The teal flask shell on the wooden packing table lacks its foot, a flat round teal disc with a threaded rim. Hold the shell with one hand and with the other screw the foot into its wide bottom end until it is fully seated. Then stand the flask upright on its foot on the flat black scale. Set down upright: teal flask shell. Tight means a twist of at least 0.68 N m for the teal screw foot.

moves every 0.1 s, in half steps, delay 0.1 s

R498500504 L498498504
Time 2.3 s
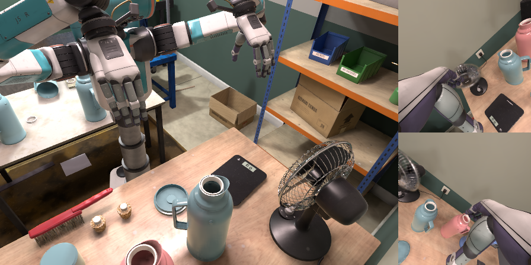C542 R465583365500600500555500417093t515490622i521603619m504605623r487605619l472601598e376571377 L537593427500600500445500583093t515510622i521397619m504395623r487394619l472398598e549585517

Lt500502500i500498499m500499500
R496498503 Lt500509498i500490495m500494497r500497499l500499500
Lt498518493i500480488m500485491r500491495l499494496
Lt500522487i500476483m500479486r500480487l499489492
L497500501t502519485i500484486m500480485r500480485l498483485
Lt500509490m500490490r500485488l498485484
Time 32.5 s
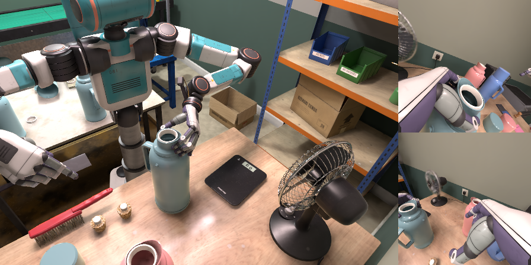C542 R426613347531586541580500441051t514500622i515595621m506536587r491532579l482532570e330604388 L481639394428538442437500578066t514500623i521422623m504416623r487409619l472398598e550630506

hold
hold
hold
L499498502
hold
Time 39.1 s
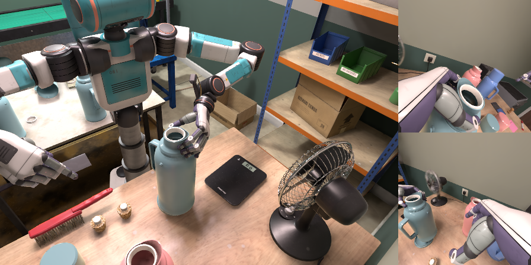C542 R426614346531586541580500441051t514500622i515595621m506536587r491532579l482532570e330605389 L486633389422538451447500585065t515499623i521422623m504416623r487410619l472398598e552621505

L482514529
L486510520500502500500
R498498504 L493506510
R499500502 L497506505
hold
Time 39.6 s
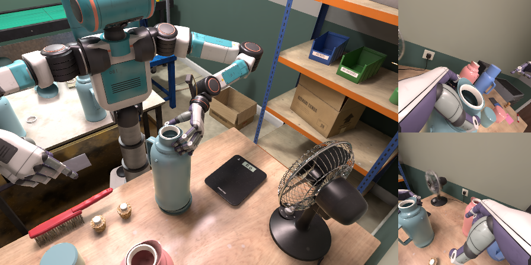C542 R426614347531586541580500441051t514500622i515595621m506536587r491532579l482532570e330605389 L483636394420538453449500586065t515499623i521422623m504416623r487410619l472398598e552624508

hold
hold
hold
hold
hold
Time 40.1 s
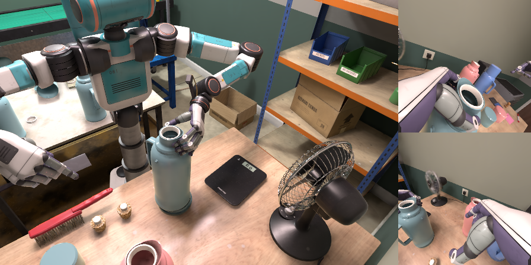C542 R426614346531586541581500441051t514500622i515595621m506536587r491532579l482532570e330605388 L483637394420538453449500586065t515499623i521422623m504416623r487410619l472398598e552624509

R496498503 L495498502
R496498503
Lt499494500r500503501
hold
hold
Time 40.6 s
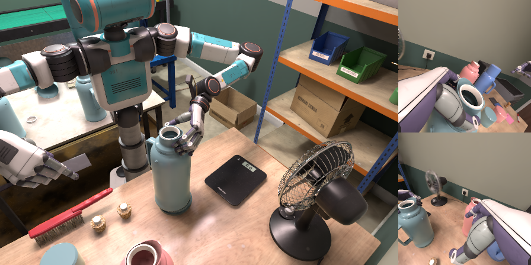C542 R426614346531586541581500441051t514500622i515595621m506536587r491532579l482532570e330605388 L483637394420538453449501586065t514499623i521422623m504416623r487410619l472398598e552624509

L499500502m501502499r500501500
L502502501
L503504504
L504504506
L504506506
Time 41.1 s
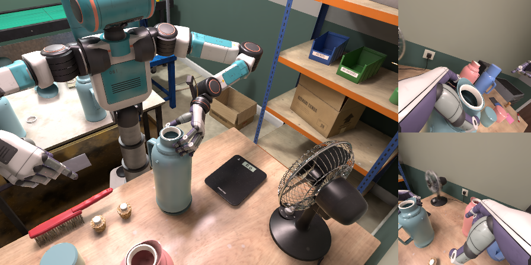C542 R426614346531586541580500441051t514500622i515595621m506536587r491532579l482532570e330605388 L484637394420538453449501586065t514499622i521422623m505416623r487409620l472398598e552624509

L501506503t502494500i499504500
L498506504
R500498504 L497504505
L497502505
R499498502
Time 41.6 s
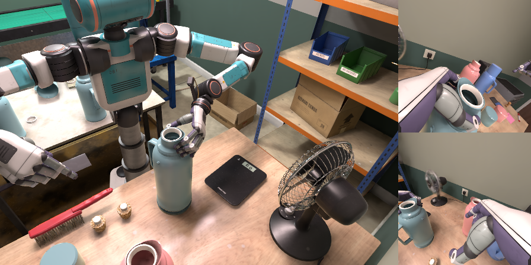C542 R426614347531586541580500440051t514500622i515595621m506536587r491532579l482532570e330605389 L484639394420538453449501586065t516499623i521421623m505416623r487409619l472398598e552625510

R500500500
hold
Lt498495500i500505500m499502500r501501500
Lt498496500
Li500504500
R496498503 L496502503t498497500
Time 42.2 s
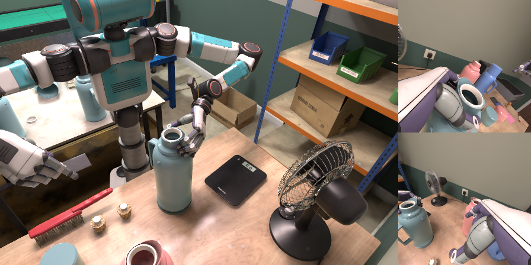C542 R426614346531586541580500441051t514500622i515595621m506536587r491532579l482532570e330605388 L484639394420538453449501586065t516499623i521421623m504416623r488409619l472398598e552625510

L496504503m500501500r500501500
L496504503
L496504503t501497500
L498504504
L498504504
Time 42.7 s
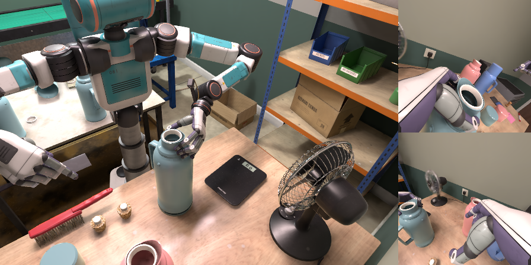C542 R426614346531586541580500441051t514500622i515595621m506536587r491532579l482532570e330605388 L484640394420538453449500586066t513499622i521422623m504416623r488409619l472398598e551626510

L498504504
hold
hold
L496498503
R498498504
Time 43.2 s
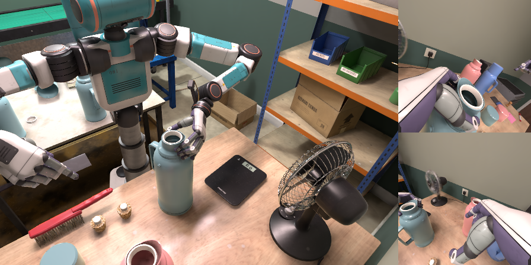C542 R426614347531586541581500441051t514500622i515595621m506536587r491532579l482532570e330605388 L484642395420538453449500586066t514500623i521422623m504416623r488409619l472398598e551626511

hold
hold
R496498503
L496496505t502492500i500506500m500503500
L496494503t502491500r500502500
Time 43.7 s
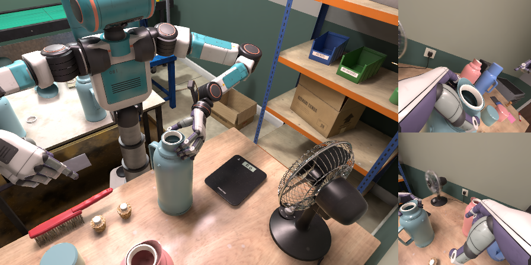C542 R426613347531586541580500441051t514500622i515595621m506536587r491532579l482532570e330605388 L484642394420538453449500586066t514500623i521422623m504416623r488409619l472398598e551626510

L498492504t503490500i500508500m500504500
L498488504t502490500
L497486505i500508499r500502500
L498484504
R498498504 L496486503
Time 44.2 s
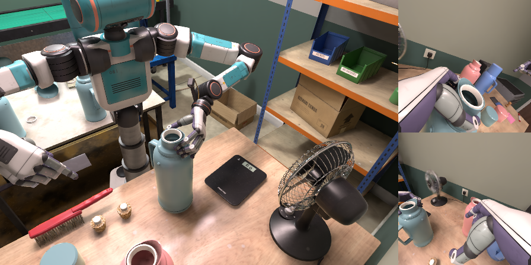C542 R426614346531586541580500441051t514500622i515595621m506536587r491532579l482532570e330605388 L484639394420538453449500586065t515499623i521422623m504417623r487410619l472398598e551625510

hold
L496498503
R499498502
R497498505
Lt501481499i500511499m500505499r500504500l500501500
